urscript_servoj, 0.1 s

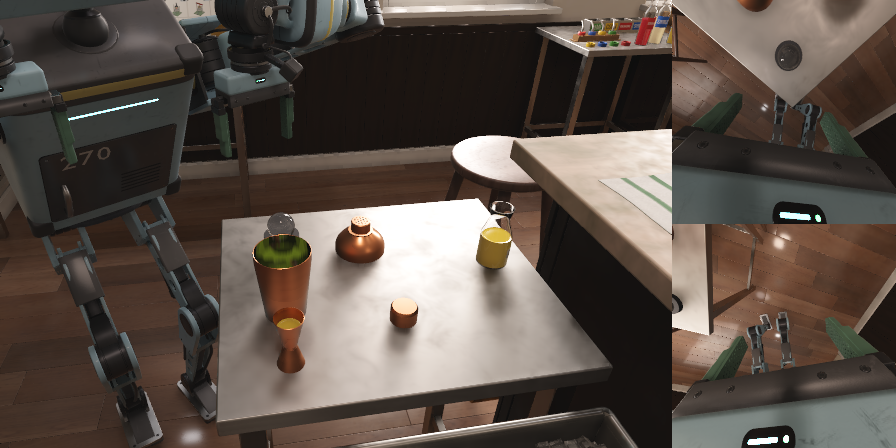R joints 157 45 -89 116 -56 101 -106, 390 -189 236, 0 0 -100, 0 -100 0, 110. L joints 148 42 -88 118 116 -97 79, 402 158 183, 0 0 -100, 0 -100 0, 110. Torso joints 338. Base. Camera 1102 -255 535, -64 54 -55, 64 77 1
servoj([2.7347, 0.7902, -1.5578, 2.0223, -0.9811, 1.7713, -1.8435]) # right
rq_move(0) # right
servoj([2.5806, 0.7272, -1.5395, 2.0662, 2.0320, -1.6962, 1.3750]) # left
rq_move(0) # left
set_torso([0.338])
set_base([0.000, 0.000, 0.0000])

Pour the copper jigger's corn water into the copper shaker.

servoj([2.7350, 0.7867, -1.5577, 2.0212, -0.9806, 1.7708, -1.8417]) # right
servoj([2.5800, 0.7303, -1.5396, 2.0673, 2.0315, -1.6960, 1.3732]) # left
set_base([-0.001, 0.016, -0.0518])
